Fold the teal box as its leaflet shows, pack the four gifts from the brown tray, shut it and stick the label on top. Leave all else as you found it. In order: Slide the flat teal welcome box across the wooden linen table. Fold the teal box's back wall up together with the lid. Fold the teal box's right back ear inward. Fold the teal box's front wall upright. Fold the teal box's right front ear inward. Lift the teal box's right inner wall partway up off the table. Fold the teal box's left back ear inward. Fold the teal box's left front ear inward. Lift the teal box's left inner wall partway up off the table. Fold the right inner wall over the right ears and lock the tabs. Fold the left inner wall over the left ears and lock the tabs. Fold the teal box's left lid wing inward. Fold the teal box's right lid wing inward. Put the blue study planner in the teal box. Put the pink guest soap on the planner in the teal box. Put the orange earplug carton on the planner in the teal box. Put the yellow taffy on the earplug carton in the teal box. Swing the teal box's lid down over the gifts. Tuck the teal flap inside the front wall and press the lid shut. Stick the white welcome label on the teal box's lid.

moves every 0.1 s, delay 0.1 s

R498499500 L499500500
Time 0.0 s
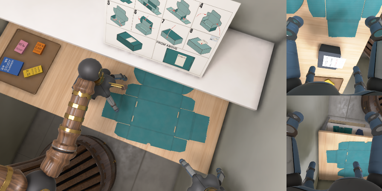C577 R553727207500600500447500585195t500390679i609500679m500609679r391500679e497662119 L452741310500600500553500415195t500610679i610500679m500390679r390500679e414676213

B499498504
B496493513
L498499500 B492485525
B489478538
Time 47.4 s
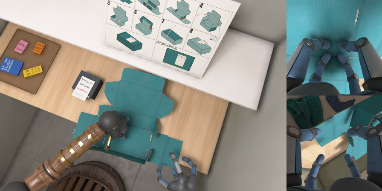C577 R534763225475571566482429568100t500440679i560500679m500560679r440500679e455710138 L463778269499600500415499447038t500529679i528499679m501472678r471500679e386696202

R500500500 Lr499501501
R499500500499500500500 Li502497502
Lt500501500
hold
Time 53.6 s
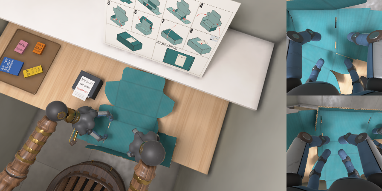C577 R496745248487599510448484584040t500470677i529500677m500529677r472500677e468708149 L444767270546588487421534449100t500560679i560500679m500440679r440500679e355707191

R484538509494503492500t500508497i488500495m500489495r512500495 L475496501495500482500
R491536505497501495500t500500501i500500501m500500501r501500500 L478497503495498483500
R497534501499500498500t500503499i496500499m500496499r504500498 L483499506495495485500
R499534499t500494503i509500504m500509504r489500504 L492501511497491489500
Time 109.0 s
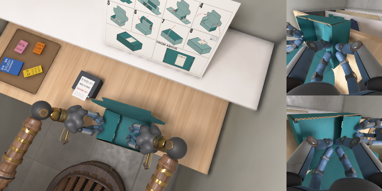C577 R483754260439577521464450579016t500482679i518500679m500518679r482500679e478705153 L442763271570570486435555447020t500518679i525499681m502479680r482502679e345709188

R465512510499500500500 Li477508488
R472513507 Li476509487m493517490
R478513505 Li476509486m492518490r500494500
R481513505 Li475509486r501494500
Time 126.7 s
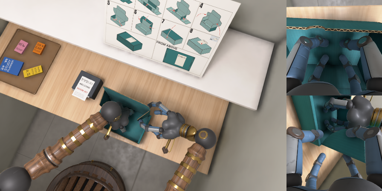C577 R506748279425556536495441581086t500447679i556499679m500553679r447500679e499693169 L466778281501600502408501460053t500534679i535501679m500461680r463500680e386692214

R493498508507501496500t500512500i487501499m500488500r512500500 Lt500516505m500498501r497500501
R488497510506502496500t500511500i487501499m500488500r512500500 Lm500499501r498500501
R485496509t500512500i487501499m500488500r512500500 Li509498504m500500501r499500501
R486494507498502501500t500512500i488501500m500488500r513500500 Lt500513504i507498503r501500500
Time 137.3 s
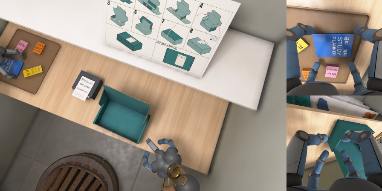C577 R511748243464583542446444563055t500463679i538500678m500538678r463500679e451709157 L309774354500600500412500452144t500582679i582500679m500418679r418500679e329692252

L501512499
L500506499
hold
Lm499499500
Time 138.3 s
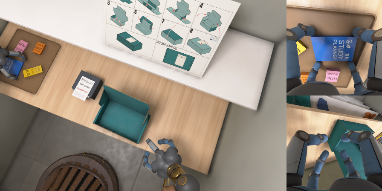C577 R511748243464583542446444563055t500463679i538500678m500538678r463500679e451709157 L309778354500600500412500452131t500574679i578500679m500423679r423500679e329692253

Lt500496500i488500500m500512500r506500500
Lt500501500i497500500m500502500r503500500
Lt500495499i490499499m500508499r510500499
Lt500490498i484499498m501515498r517501498
Lt500488499i481499498m501518498r519501498
Lt500490499
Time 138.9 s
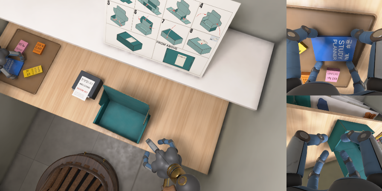C577 R511748243464583542446444563055t500463679i538500678m500538678r463500679e451709157 L309778354500600500412500452119t500570679i571501678m499431679r430499678e329692253

Lt500490499r517502498
Lm502516498
Lr517503498
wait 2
L499497499
L499491499
L499481499m503516498r517504498
L500474498
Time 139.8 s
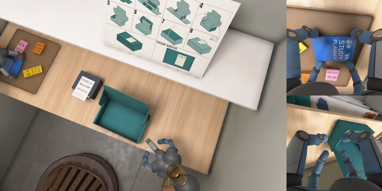C577 R510748243464583542446444563055t500463679i538500678m500538678r463500679e451709157 L309776354500600500412500452118t500570679i570502679m499432679r431499679e329692252

L505470495
L511470491500501500500i484497498m504515498r517505498
L523478482
L535488474499501500500
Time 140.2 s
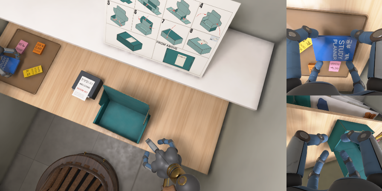C577 R510748243464583542446444563055t500463679i538500678m500538678r463500679e450709157 L311764352500600501412500453118t500570679i569502679m499433679r431499679e331694249

L541495468499501500500
L543495467
L544496466499502499500i484496498r517506498
L544496467
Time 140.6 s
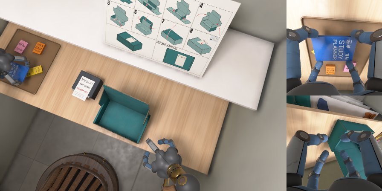C577 R511748243464583542446444563055t500463679i538500678m500538678r463500679e451709157 L330760339499600501411500454118t500570679i569502679m499433679r431499679e334700236

L544496466
L544496467499501500500
L544496467499502500500m505515498r517507498
L544496467
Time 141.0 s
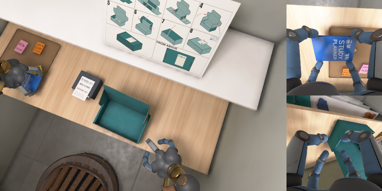C577 R511748243464583542446444563055t500463679i538500678m500538678r463500679e451709157 L350758325499600501410499455118t500570679i569502679m499433679r431500679e335705224

L543495466499501499500
L543495466499501499500
L544496467
L544496467500502499500
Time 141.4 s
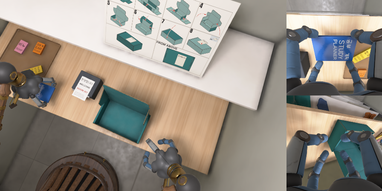C577 R511748243464583542446444563055t500463679i538500678m500538678r463500679e451709157 L369756311499600501410499457118t500570679i569502679m499433679r431500679e335707215

L543497467
L543497467499501499500i484495498m506515497r517508497
L543498467499501499500
L543499467
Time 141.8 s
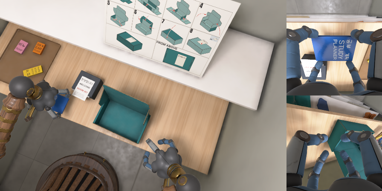C577 R511748243464583542446444563055t500463679i538500678m500538678r463500679e451709157 L389755297499600501409500458118t500571679i569502679m499433679r431500679e336708210

L543500467499502499500
L543499468
L544498470
L545498472500501500500
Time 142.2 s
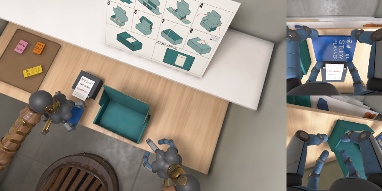C577 R511748243464583542446444563055t500463679i538500678m500538678r463500679e451709157 L408755283500600500408500460118t500571679i569502679m499433679r431500679e339707208

L546498474500502500500m507514498r517509498e523495503
L547497476500502499500
L549496476
L548496478500501499500
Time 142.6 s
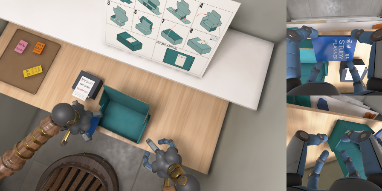C577 R511748243464583542446444563055t500463679i538500678m500538678r463500679e451708157 L427754273499600500408499462118t500571679i569502679m499433679r431501679e347706209

L548497478499502499500
L547497478
L543497483500501499500
L538498492
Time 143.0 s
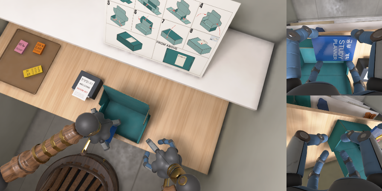C577 R511748243464583542446444563055t500463679i538500678m500538678r463500679e450708157 L451754263499600500407499464118t500571679i569502679m499433679r431501679e360701213

L533498511m508514498
L528499527
L524500534
L520503532
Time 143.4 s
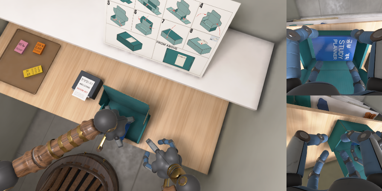C577 R511748243464583542446444563055t500463679i538500678m500538678r463500679e450708157 L466754269499600500407499464118t500571679i569502679m499433679r431501679e373694218

L512513521
L504525509
L499533502
L497536501
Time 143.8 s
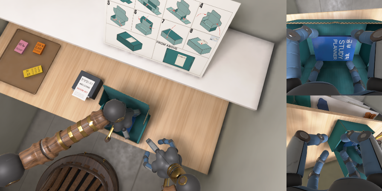C577 R511748243464583542446444563055t500463679i538500678m500538678r463500679e450709157 L471760277499600499407499464118t500571679i569502679m499433679r431501679e381688225

L497532501
L498525500i484494498m509514498
L498517500
L498511500
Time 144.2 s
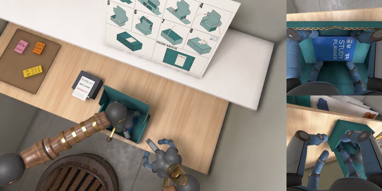C577 R511748243464583542446444563055t500463679i538500678m500538678r463500679e450709157 L471775277499600500407499464118t500571679i569502679m499433679r431501679e382687225

L498505500
hold
hold
hold
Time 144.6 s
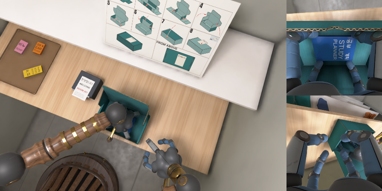C577 R511748243464583542446444563055t500463679i538500678m500538678r463500679e450709157 L471777277500600500407500464118t500571679i570502679m499433679r431501679e382687226

hold
hold
L498498500
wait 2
L499499500
hold
Lt500492499i488496499m504511499r513504498
Lt500497500i496498500m502504500r504502500
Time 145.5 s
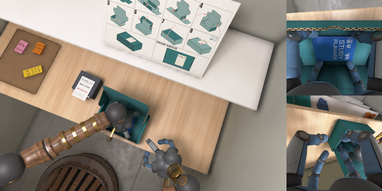C577 R511748243464583542446444563055t500463679i538500678m500538678r463500679e450709157 L471777277500600500407500464118t500571679i570502679m499433679r431501679e382687226

L498498499t500501500i501500500m500499500r499500500
L498497499i501500500m500499500r499501500
L499497499t500502500i502500500m501498500r498501500
L499496499t500502500i502499500m501498500r498501500
L499493499t500503500i503499500m501497500r497501500
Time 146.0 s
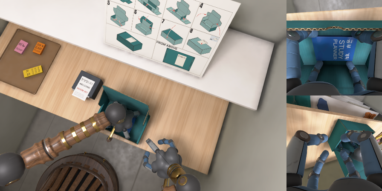C577 R511748243464583542446444563055t500463679i538500678m500538678r463500679e450709157 L470777277500600500407500464122t500573679i571502679m499431679r429500679e381687226

L498483499t500501500m500496500
L499471500i502499500r498500500
L499462500i501499500
L498459499m501498500e503499498
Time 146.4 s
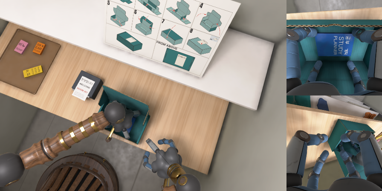C577 R511748243463583542446444563055t500463679i538500678m500538678r463500679e450708157 L471770277500600500407500464128t500575679i574501679m499427679r426501679e380688225

L498466499i500499500r500499500
L499478499
L499489499
hold
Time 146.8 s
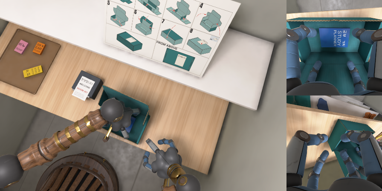C577 R511748243463583542446444563055t500463679i538500678m500538678r463500679e450709157 L470756277500600500407500464129t500575679i574500679m500426679r426500679e380689224

hold
hold
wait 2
L494498492t500494500i494500500m500505500r506500500
L488498483t500489500i489500500m500511500r511500500
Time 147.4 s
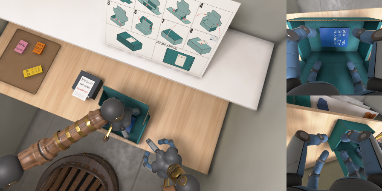C577 R511748243464583542446444563055t500463679i538500678m500538678r463500679e450709157 L470755277500600500407500464129t500575679i574500679m500426679r426500679e380688224

L480497470t500488500i488500500m500512500r512500500
L473495462t500489500i489500500m500512500r511500500
L471496467t500497499i495500499m500505499r505500499
L470497479t500499500i499500500m500502500r501500500
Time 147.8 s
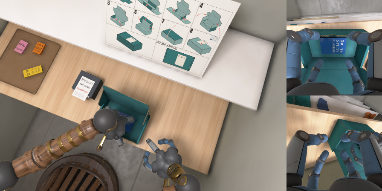C577 R511748243463583542446444563055t500463679i538500678m500538678r463500679e450709157 L463754266500600500407500464105t500562679i562500679m500438679r438500679e371696217

L464499498501500500500t500498500i498500500m500503500r502500500
L457500513t500492499i491500499m500510499r509500499
L452501521501500500500t500499500i499500500m500501500r501500500
L451500522502501499500t500501500i500500501m500499500r499500500
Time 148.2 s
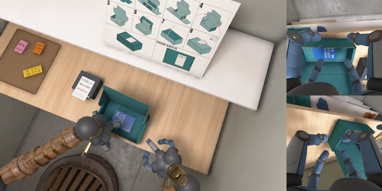C577 R511748243463583542446444563055t500463679i538500678m500538678r463500679e451708157 L448753263501600502407502464095t500558679i558500678m500443679r442500679e358702211

L451501522502501499500i503500501r497500501
L451501523503500500500
L452501525503500500500
L454501527503500499500
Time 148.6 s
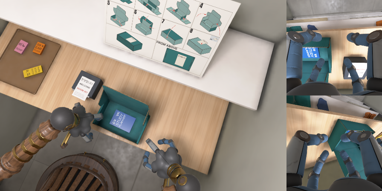C577 R511748243463583542446444563055t500463679i538500678m500538678r463500679e451708157 L427753273503600505406505465096t500558679i558500679m500442679r442500679e344707207

L456501531503500499500
L459500535503500500500
L462499539503500500500
L465499540502500499500
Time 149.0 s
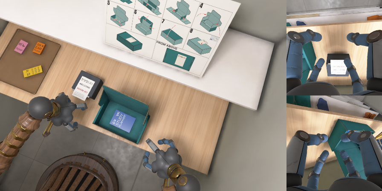C577 R511748243464583542446444563055t500463679i538500678m500538678r463500679e451708157 L408754287504599509406507466096t500558679i558500679m500442679r442500679e336708205

L466499541502500499500
L466499541503500499500
L466500541503500499500
L466500541503500499500
